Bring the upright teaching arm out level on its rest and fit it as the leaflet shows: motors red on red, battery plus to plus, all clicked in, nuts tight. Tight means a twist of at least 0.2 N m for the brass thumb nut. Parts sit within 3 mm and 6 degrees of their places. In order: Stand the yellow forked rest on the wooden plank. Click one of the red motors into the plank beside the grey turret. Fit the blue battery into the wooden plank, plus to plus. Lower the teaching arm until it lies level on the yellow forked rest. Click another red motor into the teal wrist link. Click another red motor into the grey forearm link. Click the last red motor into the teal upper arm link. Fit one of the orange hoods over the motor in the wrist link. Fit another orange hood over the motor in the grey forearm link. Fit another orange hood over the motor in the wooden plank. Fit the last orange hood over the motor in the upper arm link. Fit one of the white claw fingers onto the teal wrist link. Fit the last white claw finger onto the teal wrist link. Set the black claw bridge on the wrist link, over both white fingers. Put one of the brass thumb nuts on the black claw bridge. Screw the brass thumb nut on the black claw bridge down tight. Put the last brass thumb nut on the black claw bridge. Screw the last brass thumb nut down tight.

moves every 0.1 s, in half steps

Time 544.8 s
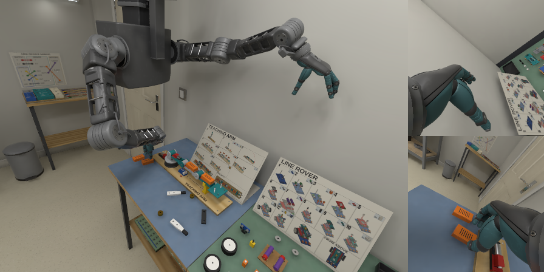C528 R428672491500600500442500582041t515520624i523575625m506575625r490540565e419586397 L599536415525596515416514552096t515512623i521394624m504394625r487393622e521513498

R487544492i501500500
R492542496i500501500r500500501
R496534498
R500520500
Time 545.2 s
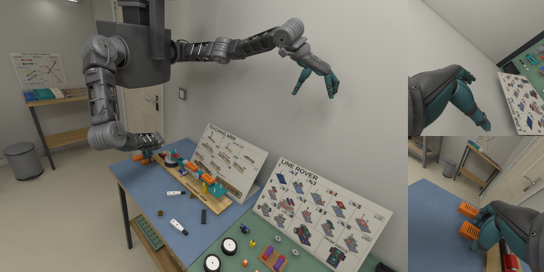C528 R426679490500600500442500582043t515518624i524576625m506576625r490540567e418588399 L599536415525596515416514552096t515512623i521394624m504394625r487393622e521513498

hold
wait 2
Rt500505500i500495500m500495500
hold
Rt500505500i500495500m500495500
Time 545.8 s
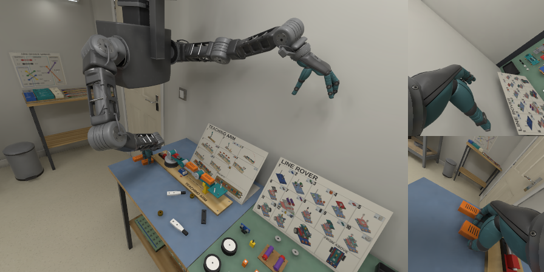C528 R426680490500600500442500582036t515521624i524572625m506572625r490540567e418588399 L599536415525596515416514552096t515512623i521394624m504394625r487393622e521513498

Rt500504500i500495500m500495500
Rt500504500i500495500m500495500
Rt500504500i500495500m500495500
Rt500501500i500499500m500499500
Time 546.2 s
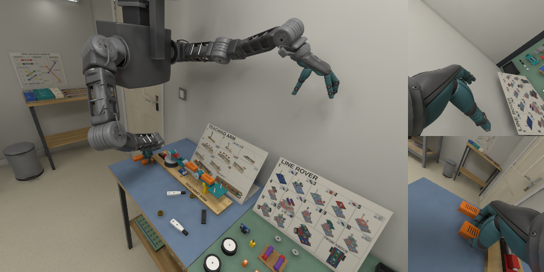C528 R426680490500600500442500582029t515524625i524567626m506567626r490540567e418588399 L599536415525596515416514552096t515512623i521394624m504394625r487393622e521513498

Rt501511497i499495498m500496498r500500498
Rt502521494i499491497m500491496r500500497
Rt502527491i498487496m499488495r500500497
R500492500r500500497
R500476500i498486496m499487495r500500497
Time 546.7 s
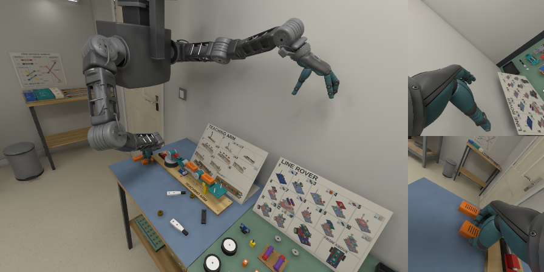C528 R426680490500600500442500582026t515527624i523567625m506567625r490540563e418588399 L599536415525596515416514552096t515512623i521394624m504394625r487393622e521513498

R508462504500512500500i499486496r500500497
R518452511500532500500r500500497
R526458518500548500500
R531470521500558500500r500501497
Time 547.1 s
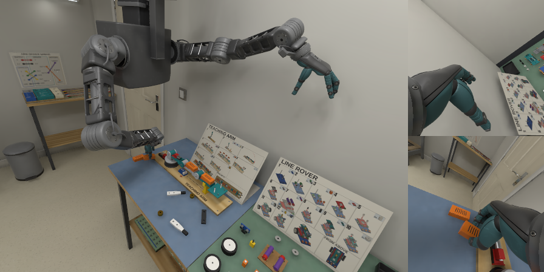C528 R429671492500600500459500591026t515526624i524567625m506567625r490541559e414587395 L599536415525596515416514552096t515512623i521394624m504394625r487393622e521513498

R534482522500562500500
R534486522500564500500
R534488522500562500500r500501499
R534488522500562500500
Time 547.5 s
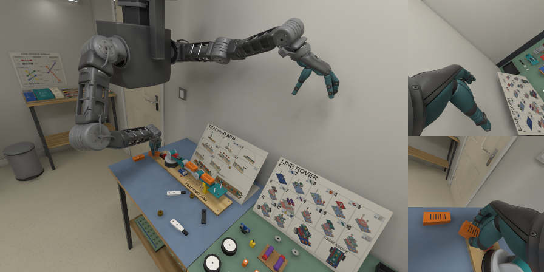C528 R436668497499600500502500600026t515526624i524567625m506567625r490542557e402589397 L599536415525596515416514552096t515512623i521394624m504394625r487393622e521513498

R536488521500562500500
R536488521500564500500
R535486523499564498500
R535486523499562498500
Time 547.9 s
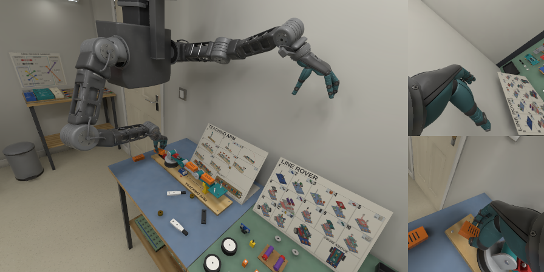C528 R444665501499600500546500589026t515526624i524567625m506567625r490542557e388594406 L599536415525596515416514552096t515512623i521394624m504394625r487393622e521513498

R530494520499556498500
R525506513499544498500
R514512509499528498500
R506508505500514500500
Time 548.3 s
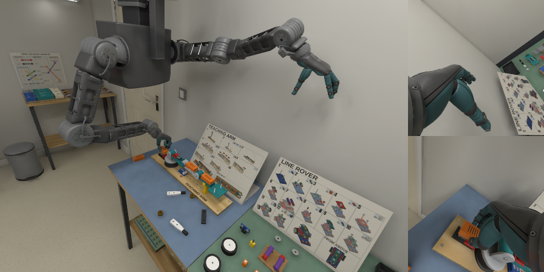C528 R449666504499600500571500570026t515526624i524567625m506567625r490542557e378597417 L599536415525596515416514552096t515512623i521394624m504394625r487393622e521513498

R502502503500504500500
hold
hold
R500512503496498501500
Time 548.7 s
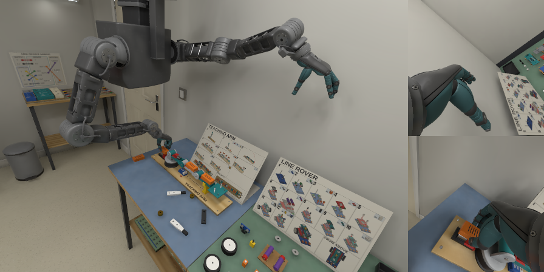C528 R449666504499600500573500569026t515526624i524567625m506567625r490542557e377598418 L599536415525596515416514552096t515512623i521394624m504394625r487393622e521513498

R501524504493498500500
R502530503
R500528500498500501500
R500518500
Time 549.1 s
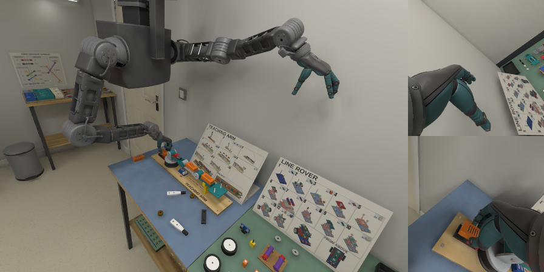C528 R449671505499600497572503569026t515526624i524567625m506567625r490542557e378599421 L599536415525596515416514552096t515512623i521394624m504394625r487393622e521513498

hold
hold
R499500498
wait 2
R499502498
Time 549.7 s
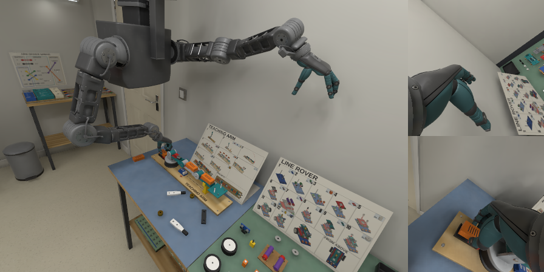C528 R449672505499600497572503569026t515526624i524567625m506567625r490542557e379599421 L599536415525596515416514552096t515512623i521394624m504394625r487393622e521513498

R499506498
R498510497
R499514498
R498518497
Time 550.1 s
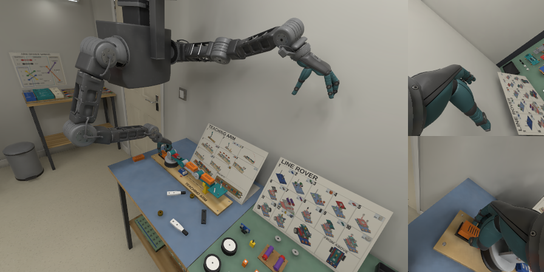C528 R449674505499600497572503569026t515526624i524567625m506567625r490542557e379599421 L599536415525596515416514552096t515512623i521394624m504394625r487393622e521513498

R496520495
R494524492
R494528492
R493528490
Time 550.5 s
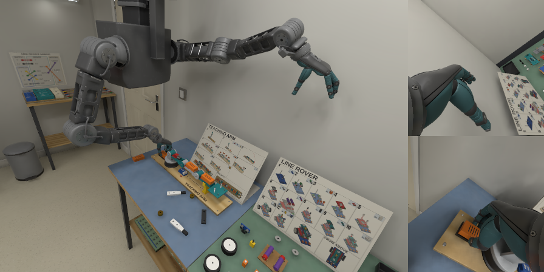C528 R449675505499600499572501569025t515526624i524566625m506565624r490542557e378599421 L599536415525596515416514552096t515512623i521394624m504394625r487393622e522513498

R493526490
hold
hold
R494516492
R495508494
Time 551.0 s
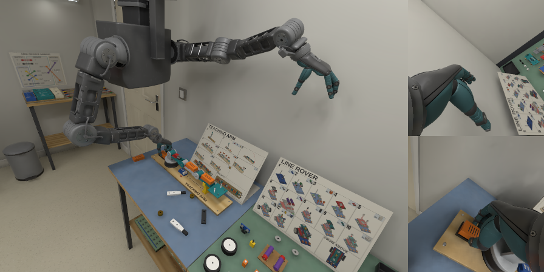C528 R449675505499600498572502569025t515526624i524566625m506566624r490542557e378599421 L599536415525596515416514552096t515512623i521394624m504394625r487393622e522513498

R498500497
R499492498
R499492498
hold
hold
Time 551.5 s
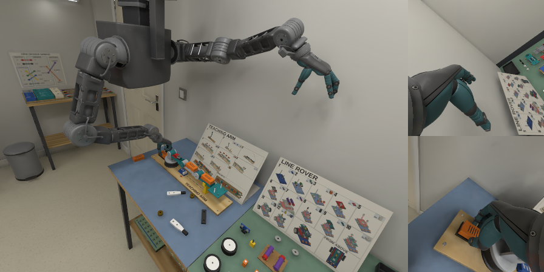C528 R449675505499600497572503569026t515526624i524566625m506566625r490542557e378599421 L599536415525596515416514552096t515512623i521394624m504394625r487393622e521513498

R500496497t501513497i499493498m500493498
R502500499t500499500i500499500m500499500
R499502498t500498500i500502500m500502500
R499500498t500497500i500504500m500504500
R498486497500498500500t500492500i500510500m500510500r500499502
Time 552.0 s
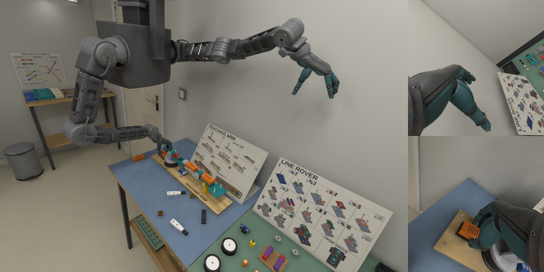C528 R449674505499600497572503569033t515523624i524570625m506570625r490542557e378599421 L599536415525596515416514552096t515512623i521394624m504394625r487393622e521513498

R494470499500492500500i500510500m500510500r500499505
R478464497500472500500t500495500i500505500m500505500r500499505
R459470496501452502500t500499500r500499506
R450482490501438502500r500499505e558480424
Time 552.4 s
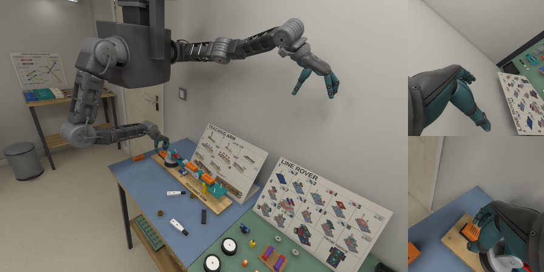C528 R443668504499600497554503584046t515516624i524577625m506577625r490540563e382597414 L599536415525596515416514552096t515512623i521394624m504394625r487393622e521513498

R446492491503434500500e565478431
R444496492503434500500e567478442
R443496491503434500500
R444496492501434502500
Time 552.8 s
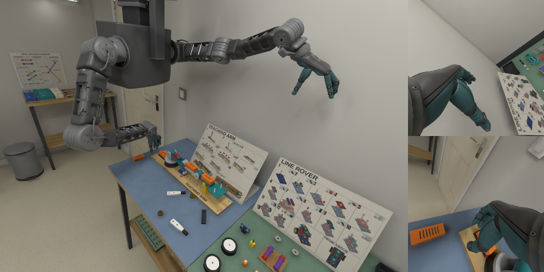C528 R432667502501600498510502599046t515517624i524577625m506577625r490540566e394593402 L599536415525596515416514552096t515512623i521394624m504394625r487393622e521513498

R446498491501432502500
R445498494501432502500
R447498493501434502500
R444496492502434503500
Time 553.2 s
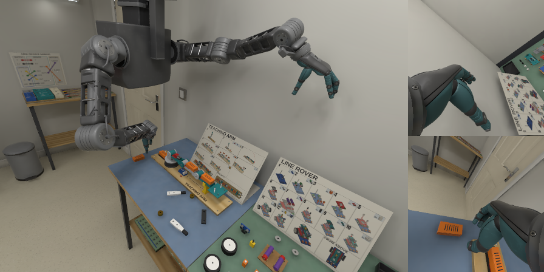C528 R421666501501600499464501593046t515517624i524577625m506577625r490540566e407590398 L599536415525596515416514552096t515512623i521394624m504394625r487393622e521513498

R447498493502436503500
R458508494501448502500
R469516496500462503500
R483512498500480503500
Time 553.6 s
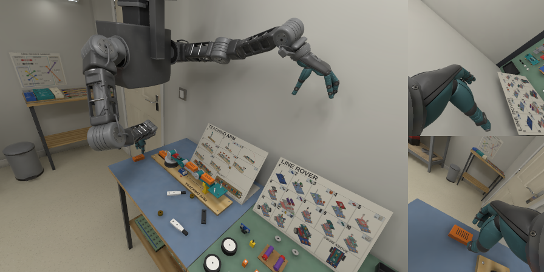C528 R413668500500600500436500577046t515517624i524577625m506577625r490540566e417589400 L599536415525596515416514552096t515512623i521394624m504394625r487393622e521513498

R494506499
R500502500500498500500
R500500500
hold
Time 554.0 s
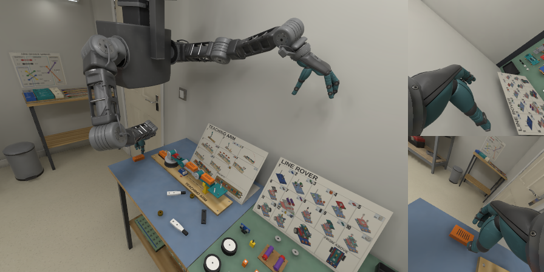C528 R413668500500600500434500575046t515517624i524577625m506577625r490540566e418590401 L599536415525596515416514552096t515512623i521394624m504394625r487393622e521513498

R499502498t500501500
R495514496t500506500i500498500m500498500r500500499
R489528496t500501500i499500500m500501500r500500501
R487540492i500499500m500499500
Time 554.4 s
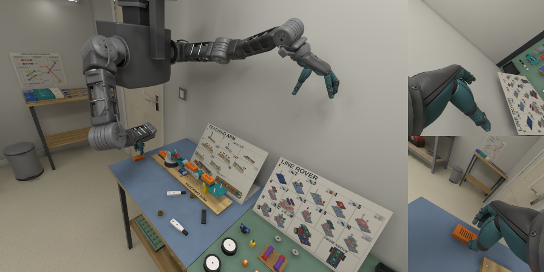C528 R412671499500600500434500575041t515520624i524576625m506576625r490540565e417590401 L599536415525596515416514552096t515512623i521394624m504394625r487393622e521513498

R488544494r500500501
R494542495m500499500
R499536498
R500520500
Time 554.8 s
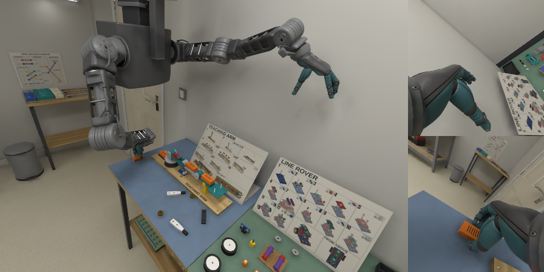C528 R410680498500600500434500575043t515518624i524576625m506576625r490540567e416592403 L599536415525596515416514552096t515512623i521394624m504394625r487393622e521513498

hold
hold
hold
Rt500505500i500495500m500496500
hold
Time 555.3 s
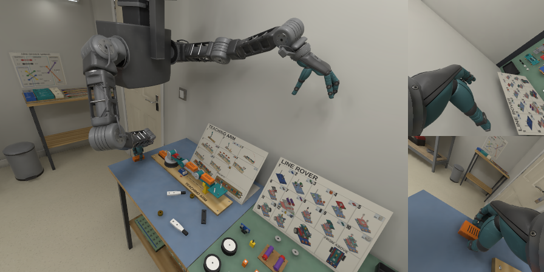C528 R410680498500600500434500575038t515520624i524573625m506573625r490540567e416592404 L599536415525596515416514552096t515512623i521394624m504394625r487393622e521513498

R500502500t500505500i500495500m500496500
Rt500504500i500495500m500496500
R500500500t500504500i500495500m500496500
Rt500504500i500495500m500496500
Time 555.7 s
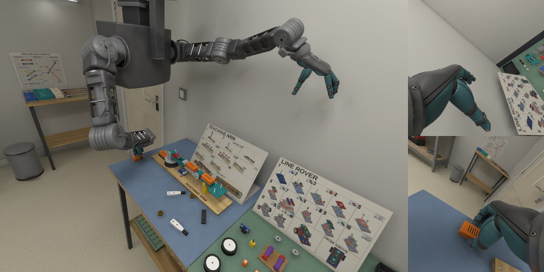C528 R410680498500600500434500575029t515524625i524568626m506569625r490540567e416592404 L599536415525596515416514552096t515512623i521394624m504394625r487393622e521513498

Rt500500499i499500500m500496500
Rt500502499i500499499m500501500
Rt501512497i499494498m500497498r500500498
Rt502523494i499489497m500492497r500500497
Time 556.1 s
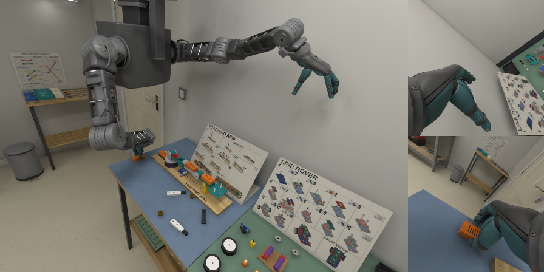C528 R410680498500600500434500575027t515525624i524567625m506568625r490540565e416592404 L599536415525596515416514552096t515512623i521394624m504394625r487393622e521513498

R500498500t503528491i498486496m500488495r500500497
R500482500m499488496r500500497
R502464499i498486496r500500497
R510442497500506500500r500500497
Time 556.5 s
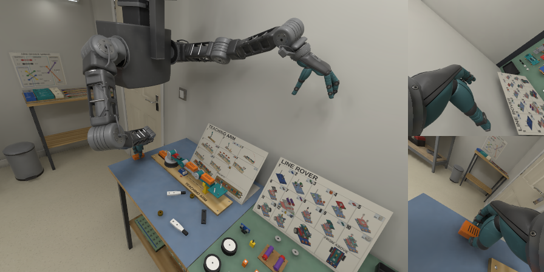C528 R410675498500600500434500575026t515527624i523567625m506567625r490540561e416591402 L599536415525596515416514552096t515512623i521394624m504394625r487393622e521513498

R522428493500516500500r500500497
R548426484500534500500
R573434477500550500500r500501497
R589444472500560500500
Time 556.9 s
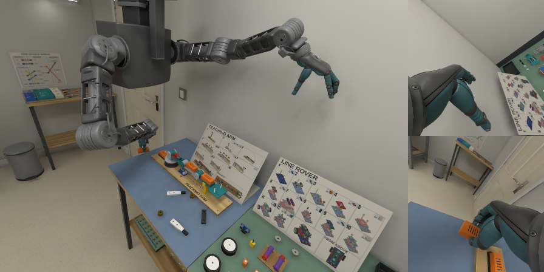C528 R422661494500600500456500590026t515527624i523567625m506567625r490541558e412586394 L599536415525596515416514552096t515512623i521394624m504394625r487393622e521513498

R595452470500564500500
R595454470500564500500t502525492i499485496r500501499
R595454470500564500500
R595454470500564500500
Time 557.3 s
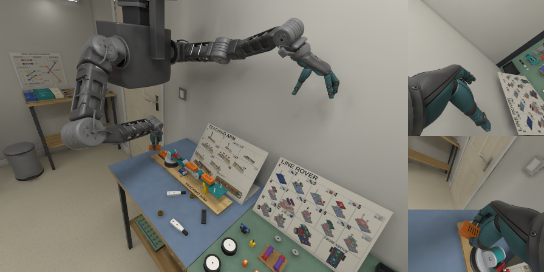C528 R441651488500600500501500600026t515527624i524567625m506567625r490542557e405581387 L599536415525596515416514552096t515512623i521394624m504394625r487393622e521513498

R595454470500566500500r500501499
R595454470499566498500
R595454470499566498500
R595458470500564500500
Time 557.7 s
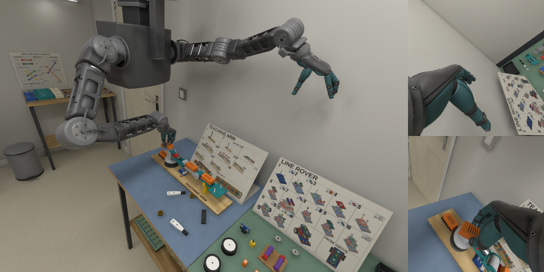C528 R461641482500600500546500589026t514526624i524566625m506567625r490543556e400581387 L599536415525596515416514552096t515512623i521394624m504394625r487393622e521513498

R592468473500562500500
R576502478500552500500
R552536486499536498500
R525550493499518498500
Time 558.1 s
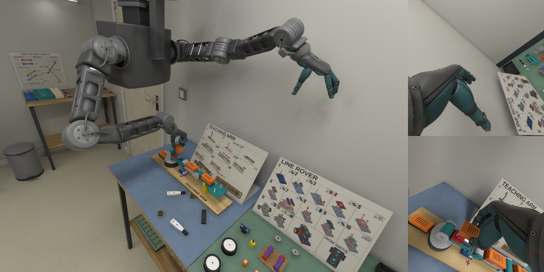C528 R475643477500600500572500569026t514526624i524566625m506567625r490543556e399585392 L599536415525596515416514552096t515512623i521394624m504394625r487393622e521513498

R509546498t504526491
R500528500
R498512501500500500500
R500500500
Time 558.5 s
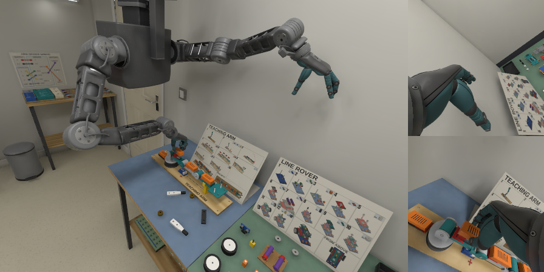C528 R475648477500600500573500568026t515527624i524566625m506567625r490543556e398587394 L599536415525596515416514552096t515512623i521394624m504394625r487393622e521513498

hold
R500502500
R498512501499504498500
R498524501498506497500
R498528501
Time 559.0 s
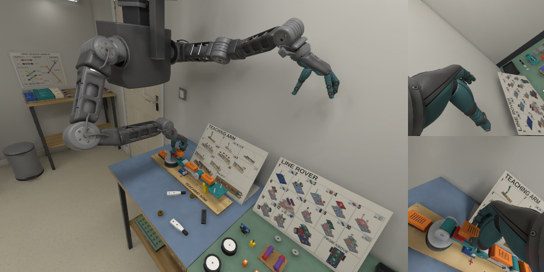C528 R475650477501600500574499567026t515527624i524566625m506567625r490543556e397588395 L599536415525596515416514552096t515512623i521394624m504394625r487393622e521513498

R500528500499502498500
R500518500
Re504500499
hold
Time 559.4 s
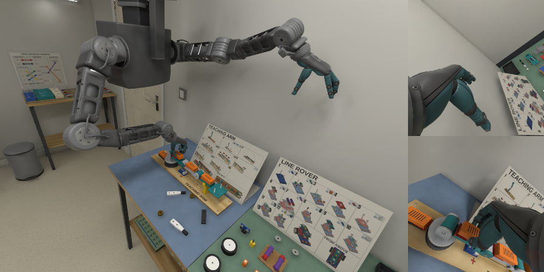C528 R475654477502600499575499566026t515527624i524566625m506567625r490543556e397589396 L599536415525596515416514552096t515512623i521394624m504394625r487393622e521513498

hold
R501504502
R501510502500498500500
R500516500
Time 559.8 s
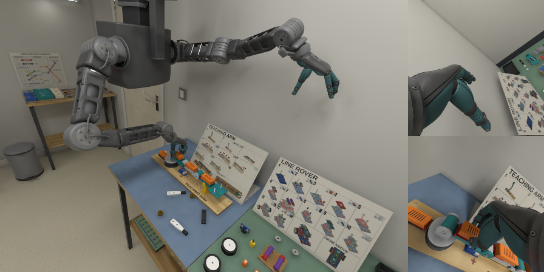C528 R475655478502600499575499567026t515527624i524566625m506567625r490543556e397589396 L599536415525596515416514552096t515512623i521394624m504394625r487393622e521513498

R498522497
R495524496
R494528495
R494528495
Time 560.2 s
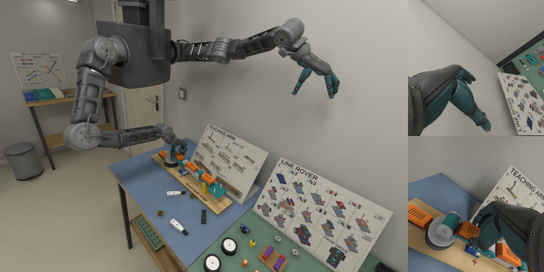C528 R475657478503600500574498567025t515526624i524566625m506567624r490543556e397589396 L599536415525596515416514552096t515512623i521394624m504394625r487393622e521513498

hold
hold
R495514496
R498506497
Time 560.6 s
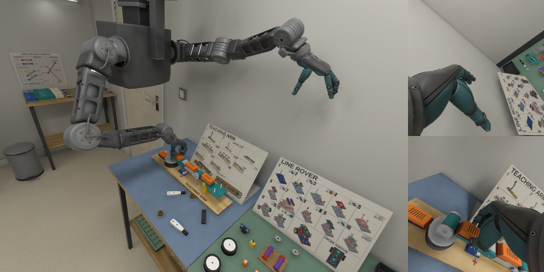C528 R475657478502600500574498567025t515526624i524566625m506567624r490543556e397589396 L599536415525596515416514552096t515512623i521394624m504394625r487393622e521513498

R499498498
R502490499
R502490499
hold
hold
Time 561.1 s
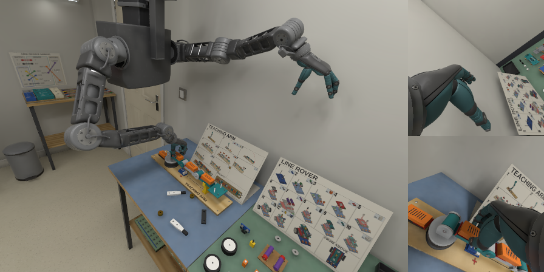C528 R475657478502600499574499567026t515526624i524567625m506567625r490543556e397589396 L599536415525596515416514552096t515512623i521394624m504394625r487393622e521513498

R502494499t501514497i499493498m500494498
R502498499t499500500i500499500m500499500
R502500499t500498500i500502500m500502500
Rt500497500i500504500m500504500
R500486500t500492500i500510500m500510500r500499502
R499468496500498500500t500491500m500508500r500499505
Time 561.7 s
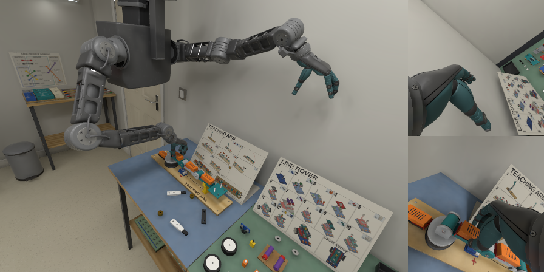C528 R476656478502600499574499567036t515521624i525572626m506572625r490543556e397589396 L599536415525596515416514552096t515512623i521394624m504394625r487393622e521513498

R500454480501488502500t500495500i499505500r500499506
R502452456501474502500m500501500r500499506
R502474426500458503500t500501500r500499505
R502504406500446503500
